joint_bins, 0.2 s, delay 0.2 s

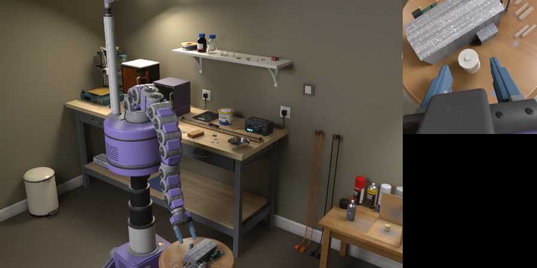R joints 106 33 0 23 0 -18 0, -117 -551 789, -17 -66 -73, -97 26 -1, 61. Torso joints 328. Base. Camera -1317 -1912 2040, 64 68 -36, 72 -69 -1

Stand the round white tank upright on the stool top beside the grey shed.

128 121 129 138 127 121 127 187 128 128 128 128
